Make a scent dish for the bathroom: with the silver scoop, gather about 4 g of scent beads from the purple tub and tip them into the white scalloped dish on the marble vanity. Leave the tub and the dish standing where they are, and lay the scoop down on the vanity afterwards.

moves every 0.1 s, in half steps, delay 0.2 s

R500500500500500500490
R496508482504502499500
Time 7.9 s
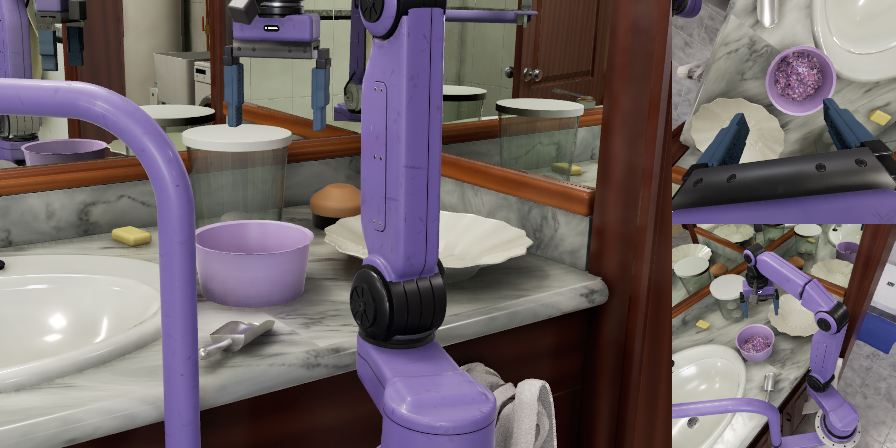C515 R483543536500600500402500519094e516504479

R489520455510506499474
R481534428514510497500
R477544409516512497483
R477550402518514496500
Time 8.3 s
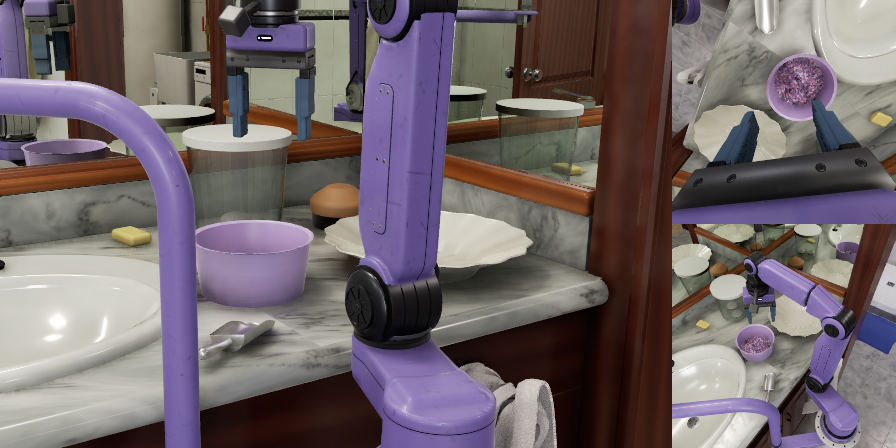C515 R481548527502600507403500524068e520504470

R478552406517512494491
R478554412515512495500
R480554418511510496500
R481554422509508497500e522514503
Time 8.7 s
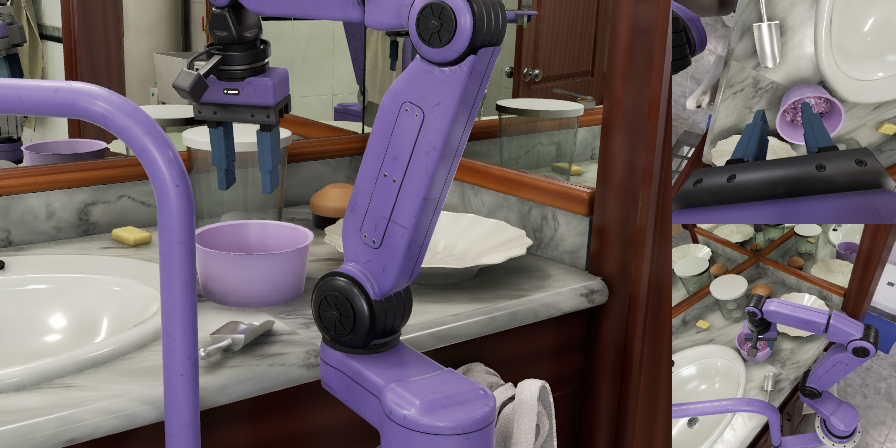C515 R476559506507598520406500533042e528509457

R483556427508508497500e519508529
R486558435505508496500e506500542
R487558443505506496500e492496543
R488550453504504499500e483492536
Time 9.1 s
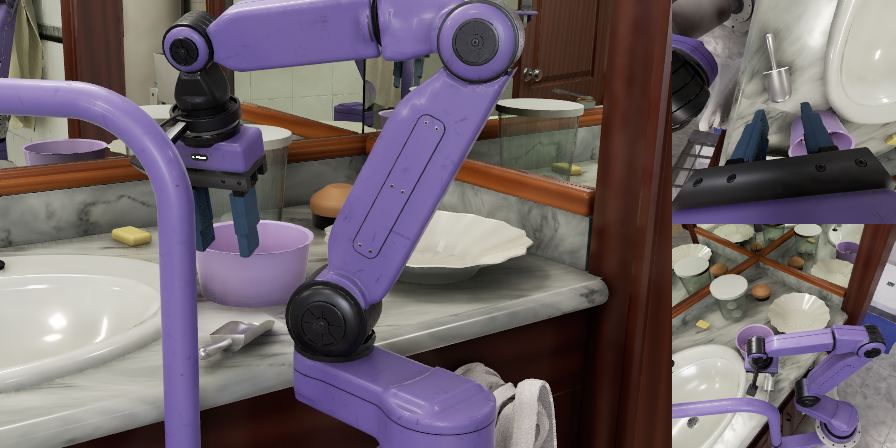C515 R472572490511596526407500538042e532511462

R492540465502504499500e482492527
R495526479e487494517
R497510492
R500502500
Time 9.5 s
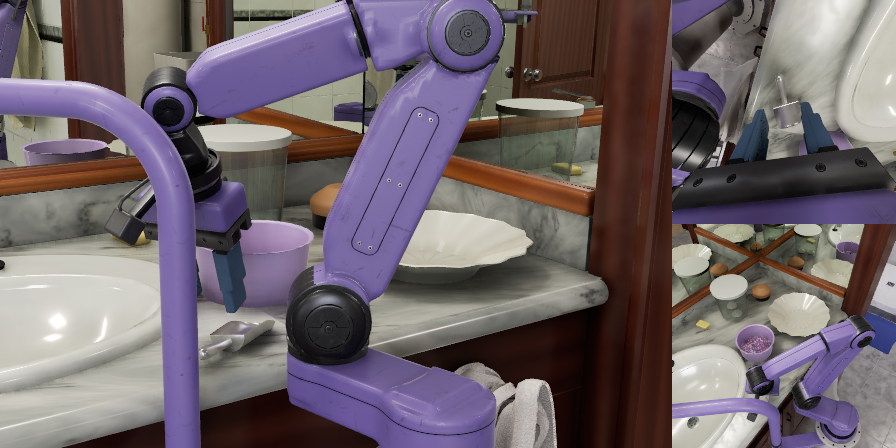C515 R470581482513595529408500540042e528509468

hold
hold
R500516500500498500500e496496508
R497538499500496500500e485490518
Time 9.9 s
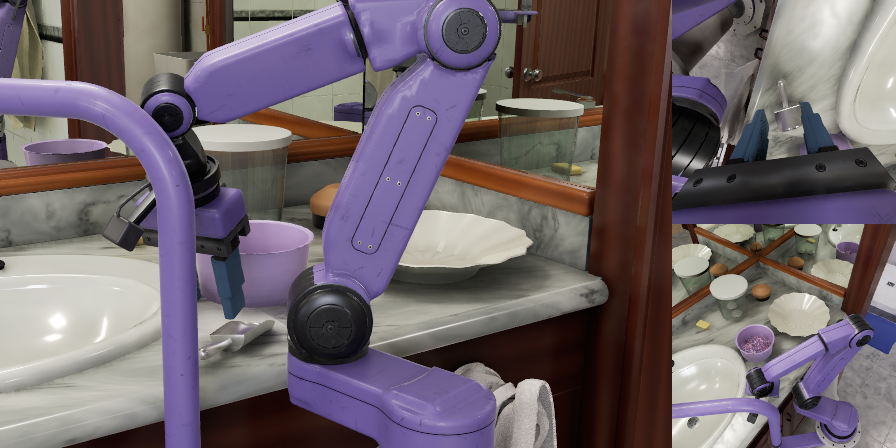C515 R470581482513595528408500540042e528509468

R497548499e479488518
R500548500498498501500e476488515
R500540500e478490510
R500528500500498500500e483494506
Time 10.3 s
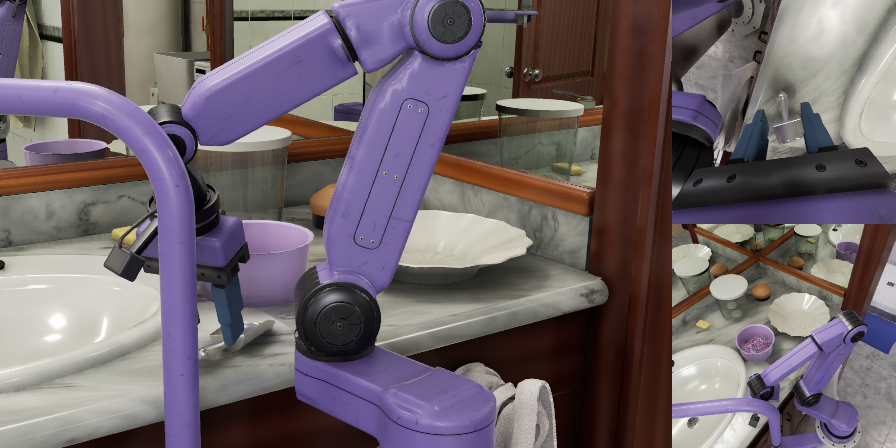C515 R470591482512595528408500538042e523507472

R500516500e491496503
hold
hold
R500500500500500500460
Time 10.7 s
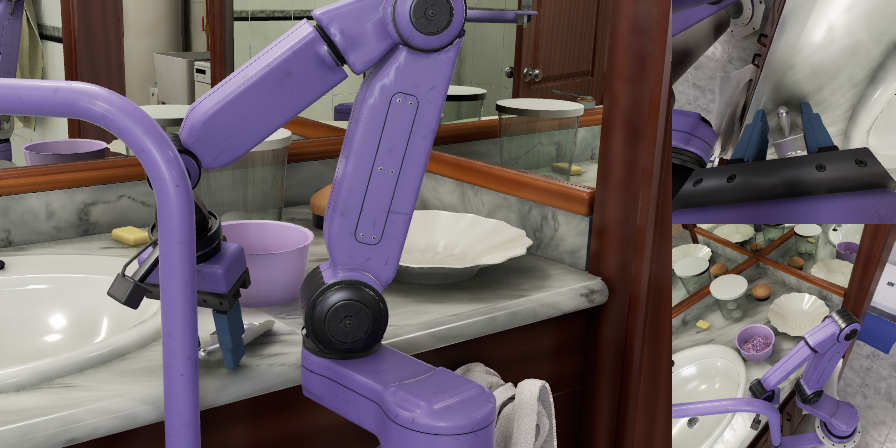C515 R470595482512595528407500537042e520506473

R500500500500500500460
R500500500500500500460
hold
R500500500500500500475
hold
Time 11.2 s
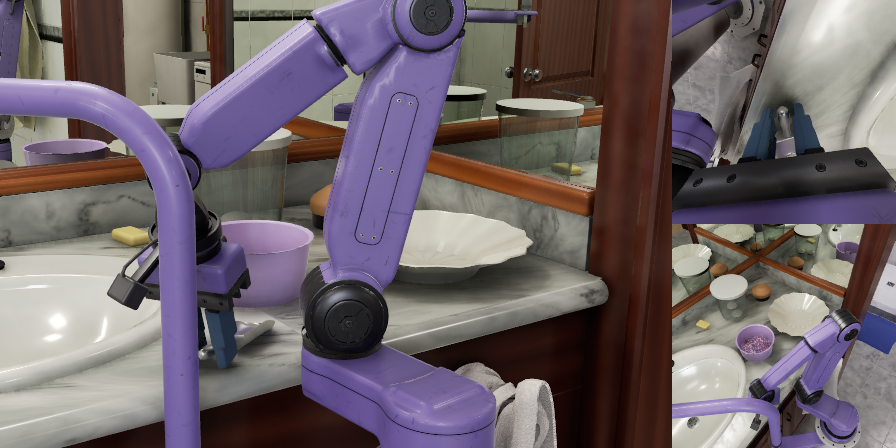C515 R470595482512595528407500537013e520506473

hold
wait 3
R500472500498500501500e521502512
R500442500494500502500e539506516
R497426503489504506500
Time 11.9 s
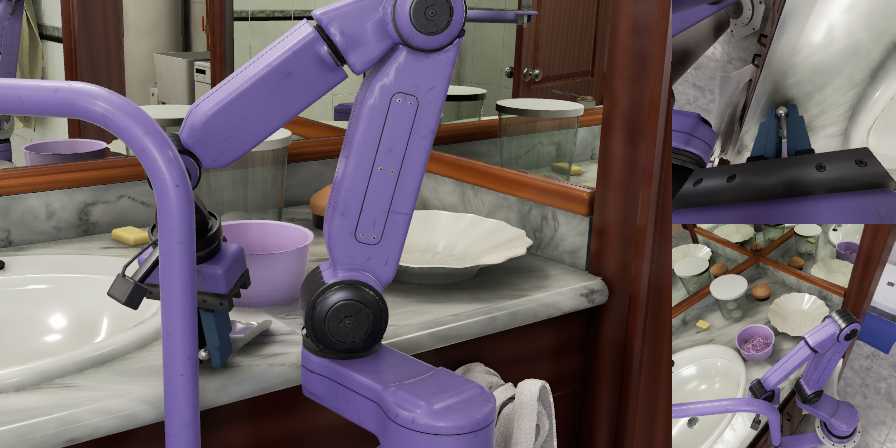C515 R470594482512595528407500537013e522506474

R493416509484508508500
R479408524476524510500
R463404540468540518500
R456410558464550525500
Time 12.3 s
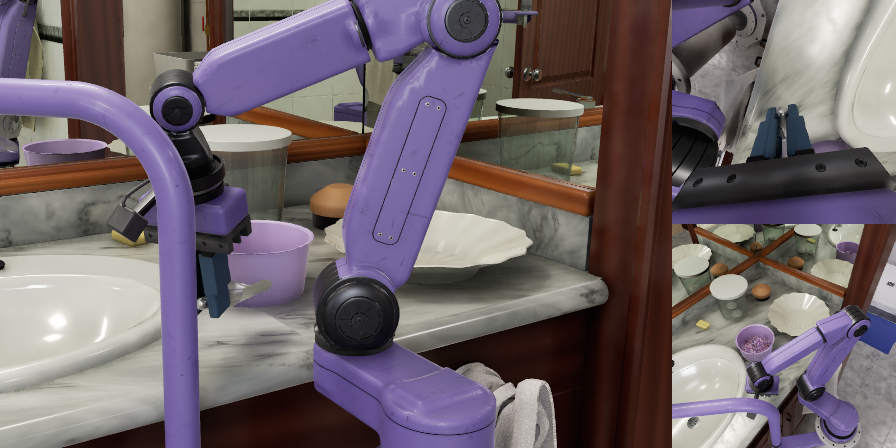C515 R468577483508598517409500542013e530507473

R458418574464558531500
R464430585466562537500
R472440595468564543500
R483446603473568550500
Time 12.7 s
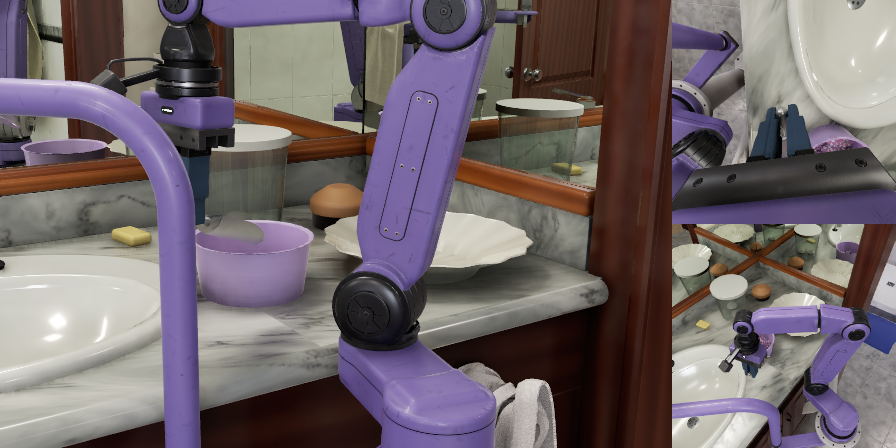C515 R460558497489599490433500575013e526505471

R495450608479570556500
R510456600487570560500
R521464590492566562500
R529476572499558564500
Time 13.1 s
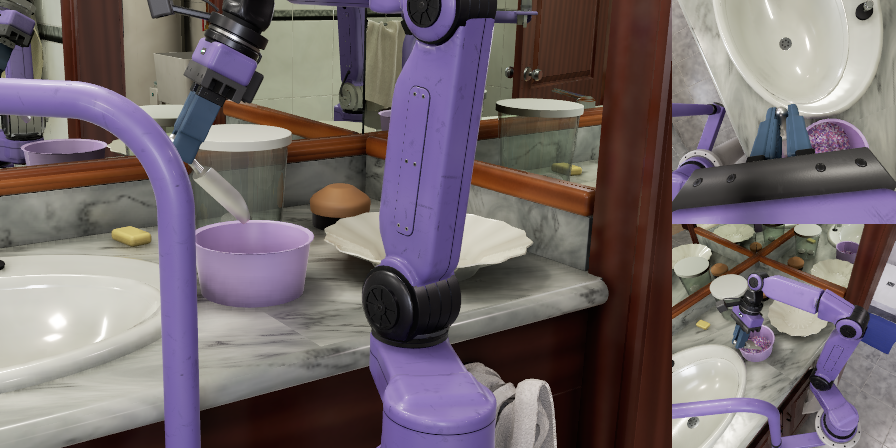C515 R457546519445583489480499598013e529504470

R536488555507548561500
R535500539510538554500
R528510524508528542500
R515508514506516523500
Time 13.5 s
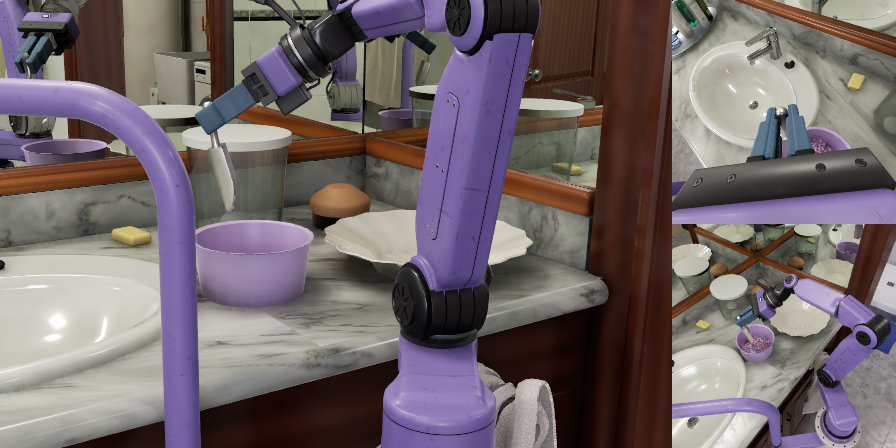C515 R464542534414548519521499598013e537506459

R506502504
R500500500
hold
hold
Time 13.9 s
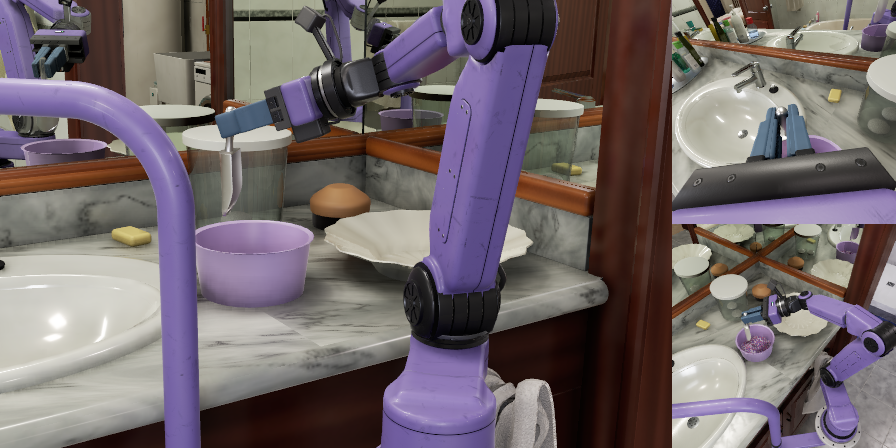C515 R467543536411534529531500595013e537507457

hold
R501538497501500502500
R503574497502500506500
R504584499
R504578499501500502500e490488550
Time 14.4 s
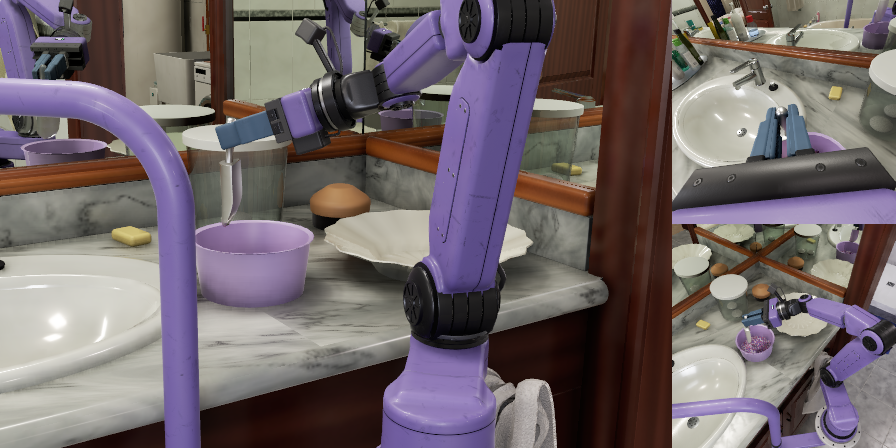C515 R467551536410532529531500595013e536506460

R508562497501498502500e510490552
R513548495e527492548
R522530490499500496500e532496519
R532512489497500492500e529500486
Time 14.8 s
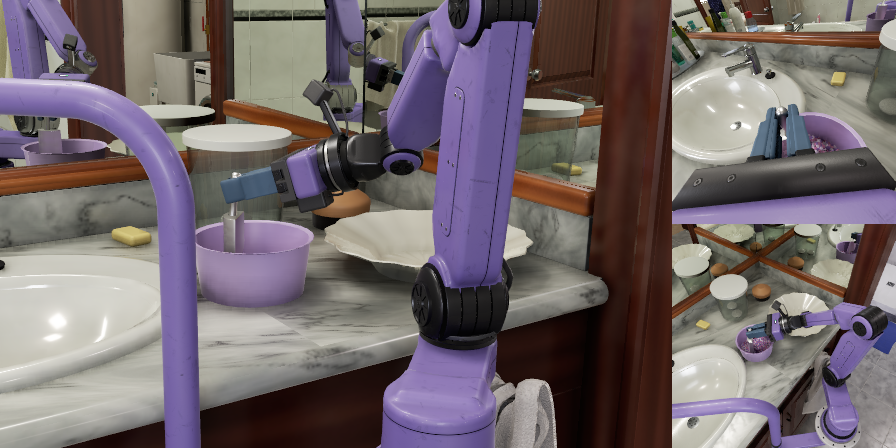C515 R469565536409530529530500595013e537504471

R526504491495500485500e524502472
R509502495491498474500
R492504501488498466500
R479506507489500462500
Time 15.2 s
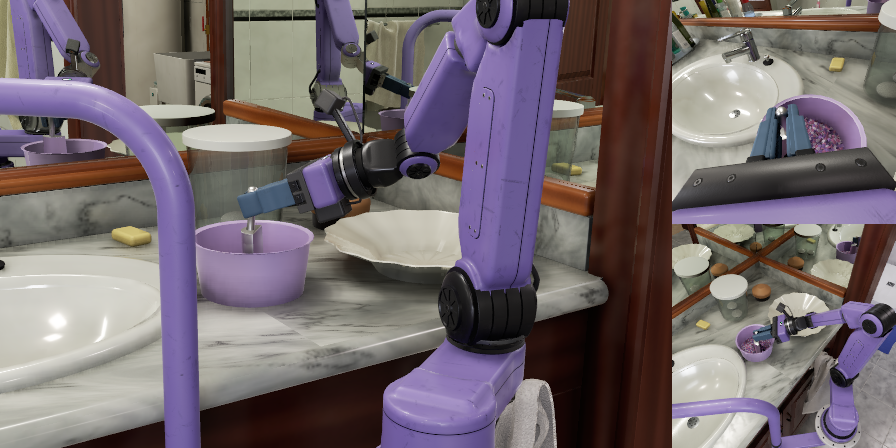C515 R474567533413542527530500595012e543504467

R474508509489500462500
R474510509489502463500
R475512509487502464500
R477514508487500464500
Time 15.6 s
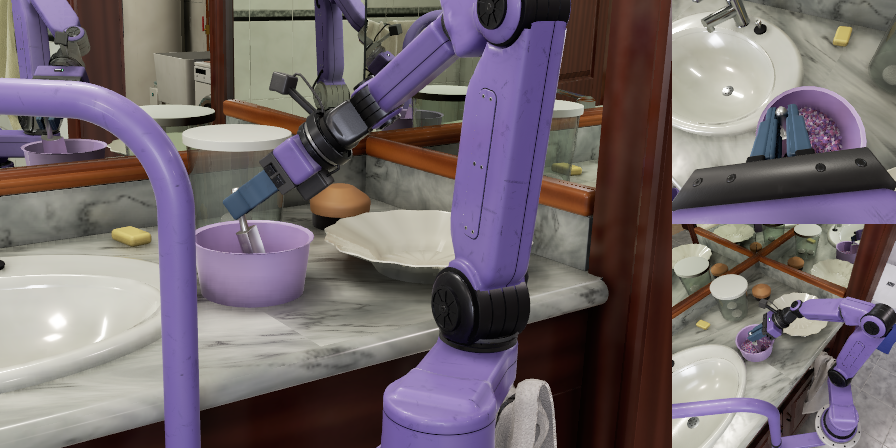C515 R468569535429567522530500595012e541504469

R477518508487500462500
R475516509485502457500
R475512509485502452500
R479506507485500452500
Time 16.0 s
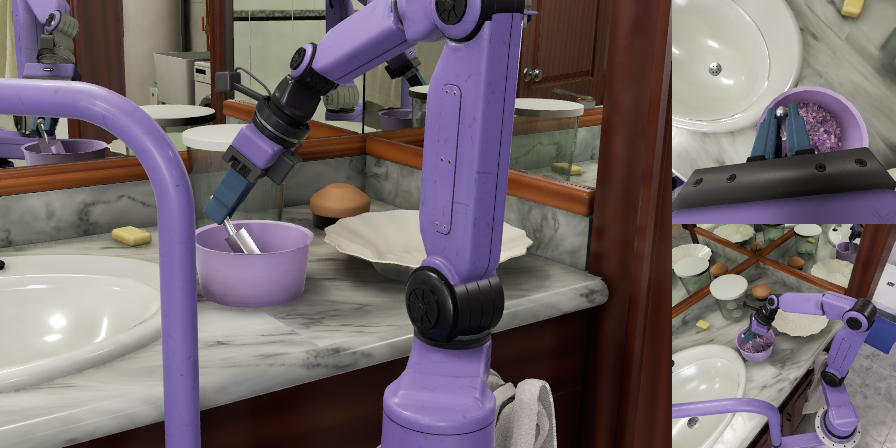C515 R463572537453587514530501595012e529504478

R483498506486500454500
R486488507486500454500
R487480505487500456500
R491472503488500460500
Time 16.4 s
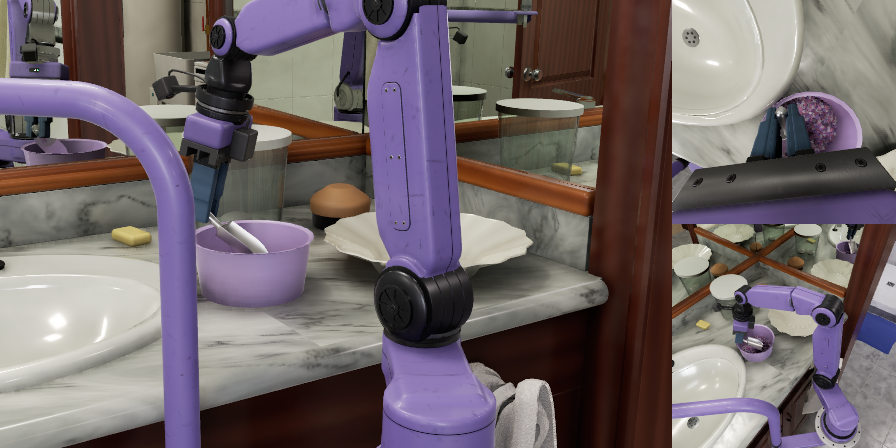C515 R459572539488599504530500595012e512505489

R492468503488500466500
R496478499493500479500
hold
hold
